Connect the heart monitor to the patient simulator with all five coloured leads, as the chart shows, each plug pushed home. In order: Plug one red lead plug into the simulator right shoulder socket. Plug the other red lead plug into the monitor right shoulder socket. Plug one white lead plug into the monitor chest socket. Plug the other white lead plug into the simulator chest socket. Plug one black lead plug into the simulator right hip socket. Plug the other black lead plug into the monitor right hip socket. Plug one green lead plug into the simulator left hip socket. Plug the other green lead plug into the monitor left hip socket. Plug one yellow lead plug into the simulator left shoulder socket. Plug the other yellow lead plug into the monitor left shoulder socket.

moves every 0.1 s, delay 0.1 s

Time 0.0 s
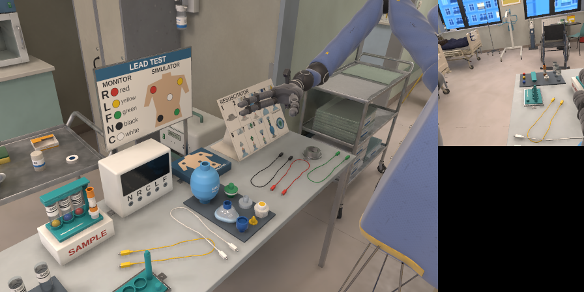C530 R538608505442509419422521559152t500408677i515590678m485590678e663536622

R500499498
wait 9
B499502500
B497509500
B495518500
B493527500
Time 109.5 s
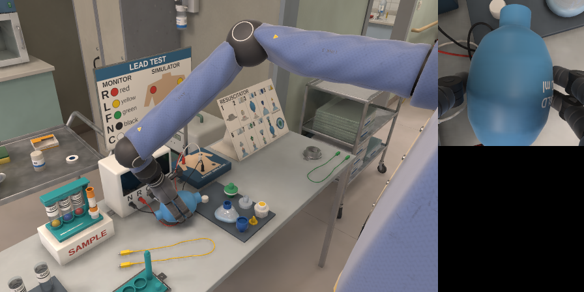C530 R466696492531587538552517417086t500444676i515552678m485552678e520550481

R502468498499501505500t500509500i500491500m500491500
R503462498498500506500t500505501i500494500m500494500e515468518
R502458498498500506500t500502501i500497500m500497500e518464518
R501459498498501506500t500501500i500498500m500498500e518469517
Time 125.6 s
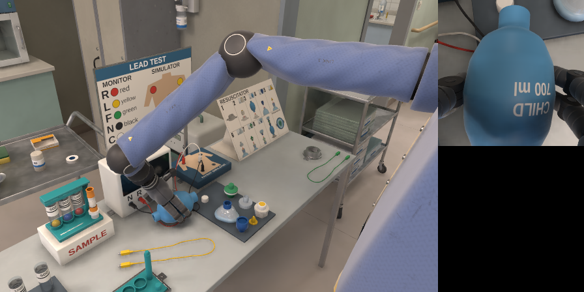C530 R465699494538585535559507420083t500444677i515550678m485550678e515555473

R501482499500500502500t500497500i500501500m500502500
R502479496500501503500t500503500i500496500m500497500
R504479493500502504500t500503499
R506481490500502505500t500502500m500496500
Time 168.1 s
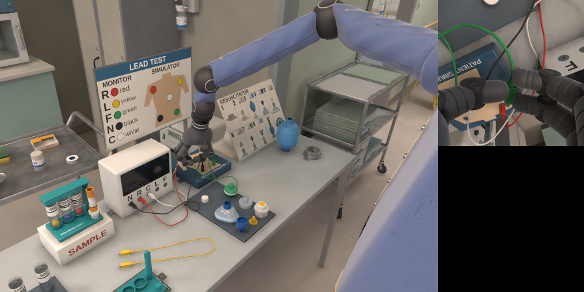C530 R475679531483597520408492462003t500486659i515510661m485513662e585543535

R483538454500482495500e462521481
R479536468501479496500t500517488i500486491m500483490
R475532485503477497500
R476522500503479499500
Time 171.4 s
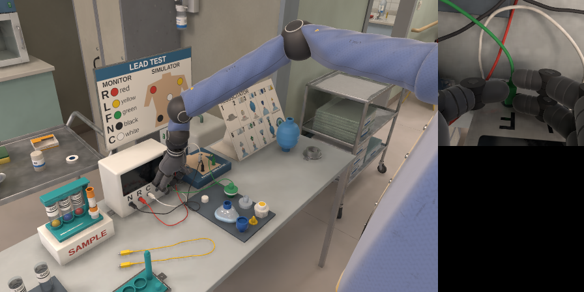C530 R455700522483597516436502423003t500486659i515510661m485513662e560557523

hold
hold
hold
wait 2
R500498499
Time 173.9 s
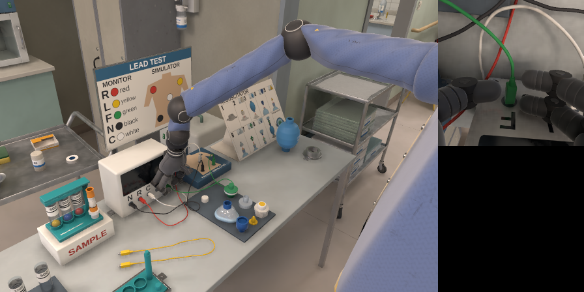C530 R455700522482597517436502423019t500478659i515520660m485520660e561557523

R505475482501496501500t500498500i500502500m500502500
R499473469501491502500
R492480457502486503500t500498500e495486496
R487486451503484503500e488488491
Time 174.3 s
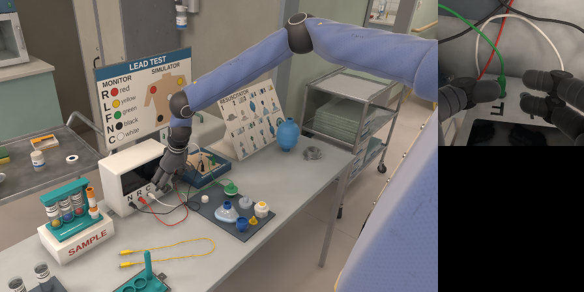C530 R455692515480597516441501419022t500477659i515521660m485521660e563552524

R484490450503483503500e485493489
R484494449502482502500e482498487
R484496449502482501500e481498485
R484499449501482500500e477501482
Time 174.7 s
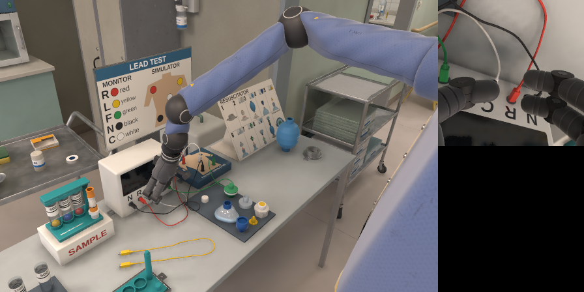C530 R448688494472595514464503407023t500476659i515522660m485522660e556547520

R484503449500483498500e475502479
R485508450500483496500e473506476
R484511451499483496500e472509474
R484514452498482495500e470511471
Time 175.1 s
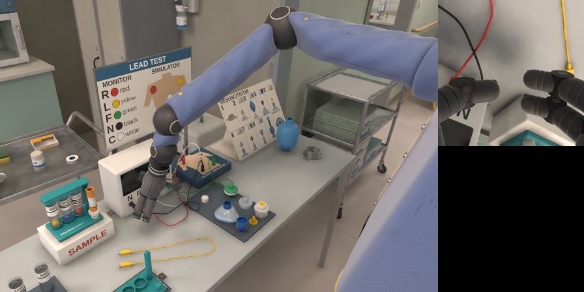C530 R441689473471596508489505401023t500476659i515522660m485522660e545547510

R484515454498481495500
R487520463498480497500
R493525474499481498500
R496514488499488500500
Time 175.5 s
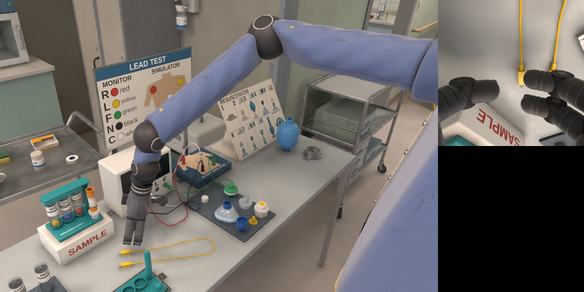C530 R434698454478597498518502402023t500476659i515522660m485522660e533552499

hold
hold
hold
R498507499500499500500t500503500i500498500m500497500
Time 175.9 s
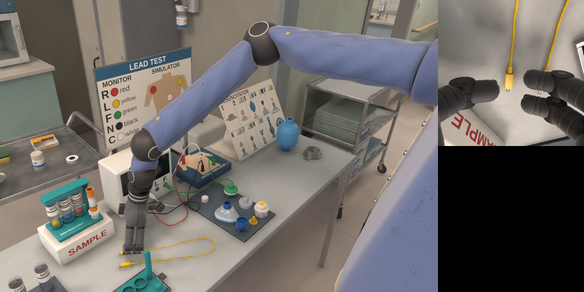C530 R433701451478597494529501404023t500476659i515522660m485522660e531554497

R495515499t500503499m500498499
R495518499501499500500t500502500i500498500m500498500
R497516500t500503499i500498499m500498499
R499513500t500499500i500500501m500500501
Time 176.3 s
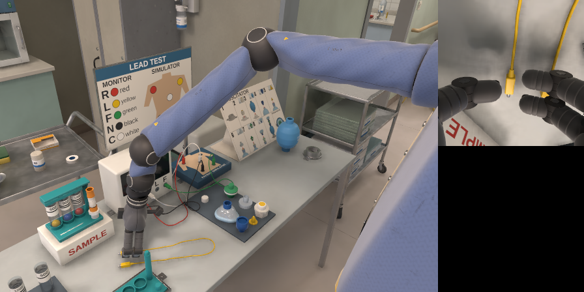C530 R432707451479598494530501405019t500479658i515520660m485520660e530559495

R501508499t500502499i500498499m500498499
R501504499t500499501i500500501m500500501
R501501499500500500500
hold
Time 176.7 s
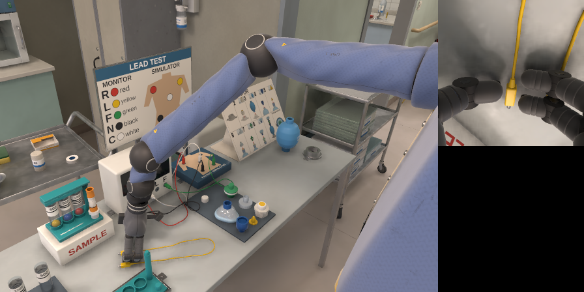C530 R431711451478597495530501405017t500480658i515519660m485519660e530562494

R500499499t500504500i500496500m500496500
Rt500505500i500495500m500494500
Rt500505500
Rt500504500i500495500m500495500
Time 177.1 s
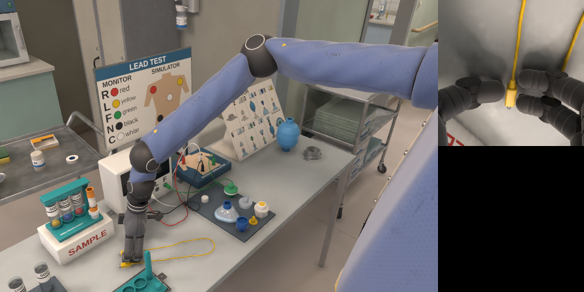C530 R431711451478597494530501405010t500483659i515515660m485515660e530562494

Rt500503500i500495500m500494499
Rt500498500i500495500m500499499
Ri500495500
Ri500495500
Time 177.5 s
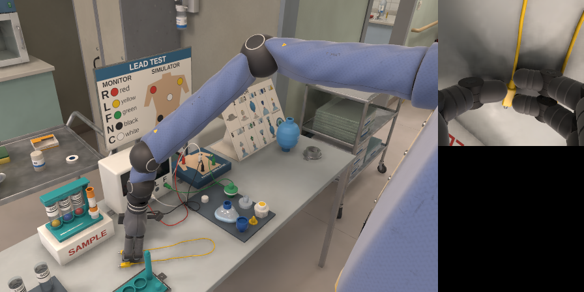C530 R431711451478597494530501405005t500484659i515511660m485512660e530562494

Ri500495500m500501500
Ri500495500
Rt500505498i500498498m500498499
Rm500497499
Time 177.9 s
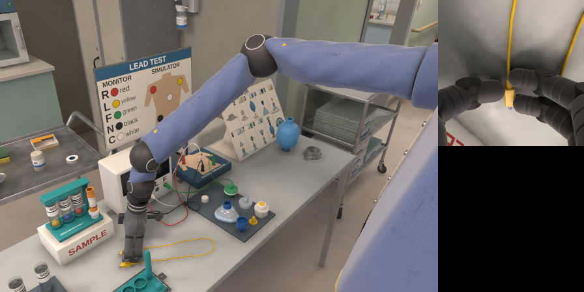C530 R431711451478597494530501405005t500482659i515506661m485513660e530562494

Ri500499498
hold
hold
hold
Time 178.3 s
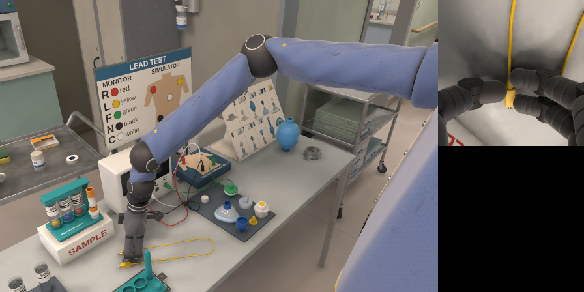C530 R431711451478597494530501405004t500484658i515507660m485513660e530562494

hold
hold
R500500499
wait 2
R501486501
R502471505502498501500e502477505
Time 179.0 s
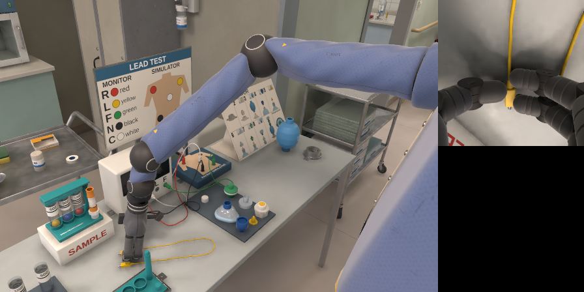C530 R431711451478597494530501405004t500484658i515507660m485513660e530562494

R507461518505494502500
R514459531509490503500t500504498i500496498e520471524
R518461542511487504500m500496498e524474527
R519465547513485504500t500505498e528480529
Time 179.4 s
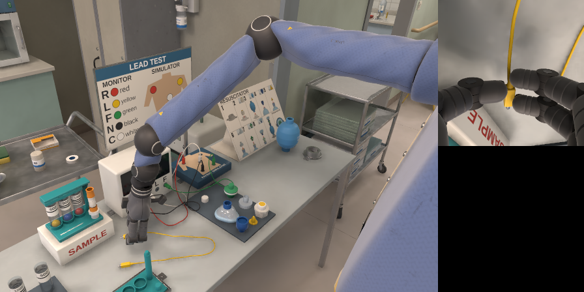C530 R435697459476597500538509408003t500485658i515508660m485513660e535550501

R519466548514485503500i500495498e529479527
R519467547514485502500t500506497i500494497m500495498e528474523
R519467547514485502500e530481524
R520468548515486502500t500507496i500493496m500494497e530480522
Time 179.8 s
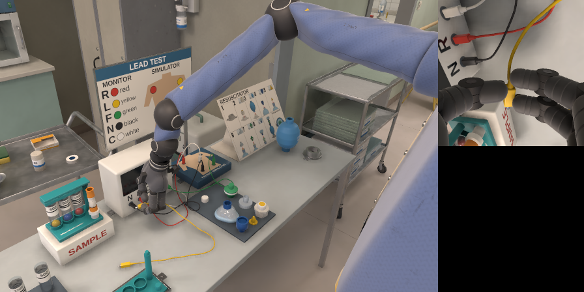C530 R443682480469594512556529422003t500485658i515508661m485513660e548538512

R521472550516486501500e528478518
R521474551516486500500t500508496m500493497e534487522
R522479552516486500500i500492496e539499526
R524483554516486500500t500509495m500492496e542505527
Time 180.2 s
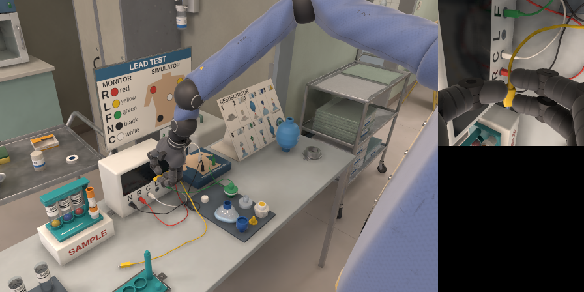C530 R454669505463589527572546448003t500485658i515508661m485512660e567529525

R524487554517487499500t500510495i500491495e540507524
R524490554517487499500m500491495e540511523
R524493554517487498500t500511494i500490494e545518524
R525496555517488498500e546518522
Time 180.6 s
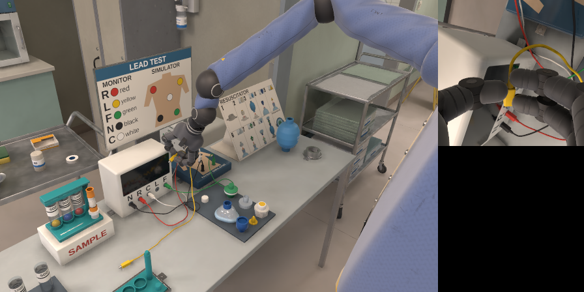C530 R463664527458582538580553473002t500485659i515508661m485512660e581531532

R526498555518489498500e547521520
R525498555518488498500t500512493i500489494m500489495e546519518
R525501555519488497500e545522516
R523505555521488496500t500513492i500488493m500489494e538520512
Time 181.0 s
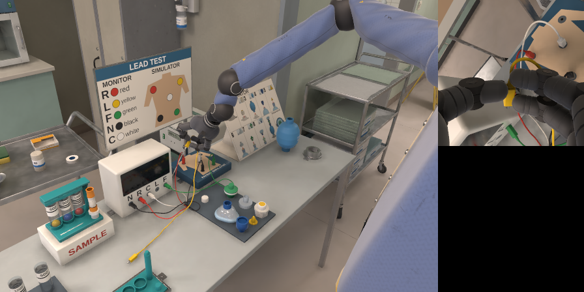C530 R474663551454573550585553502002t500485659i515508661m485512661e602538541

R519512552523487495500e530523509
R514519546524487494500t500515491i500487492m500488493e517522505
R509531536526488493500e501530502
R501536528527488492500
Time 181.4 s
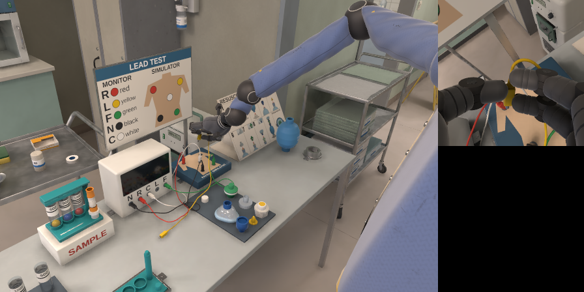C530 R484670577449557564586536537002t500485659i515507661m485512661e614549544

R496541520527489491500t500516490i500486491m500486492
R491536517526490492500
R491529511521493493500e493556495
R493519507516496495500t500517489i500485491m500485492e510558499
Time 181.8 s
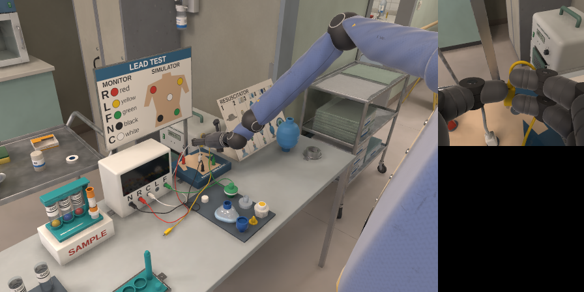C530 R483685586446541573582509556002t500485659i515507661m485512661e599554541

R502511506510498498500e503533497
R497501499t500518488i500484490m500484491
Rt500518489m500485491
Rt500515491i500487492m500488493
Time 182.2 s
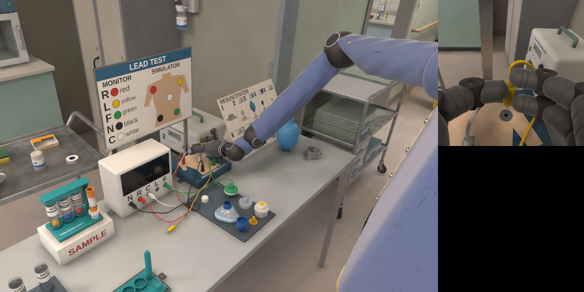C530 R481690589445533576580496560002t500485659i515507662m485512661e601568540

R499498499500500500500t500514491
hold
R501499499
R501501498
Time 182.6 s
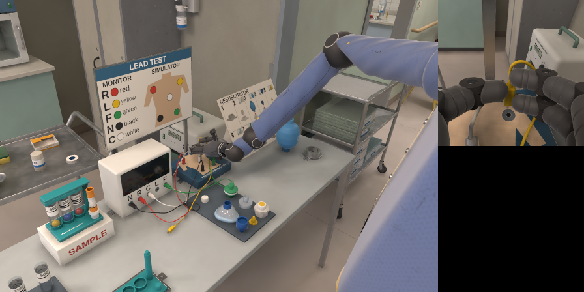C530 R481690588445533576580496560002t500485660i515507662m485512661e601568540

R501502498
R501503498500500499500
R501503498
R501504499
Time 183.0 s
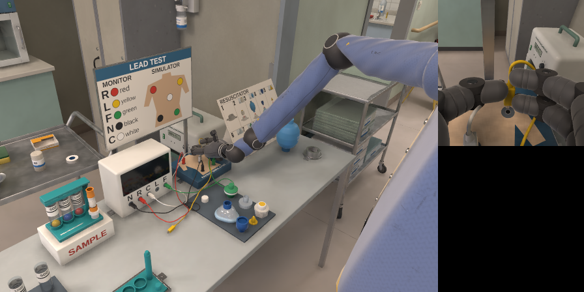C530 R481692588445534576580496560002t500485660i515507662m485512661e601569540

R500504499
R500504498
R500503498
R500504498t500516490i500486491m500486492
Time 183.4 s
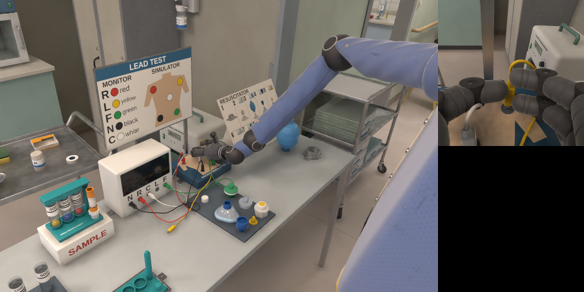C530 R481694588445534576580496560002t500485660i515507662m485512661e600570540

R500505498t500517489i500485490m500485491
R500507498t500519487i500483489m500484490
R500508498
R500510498
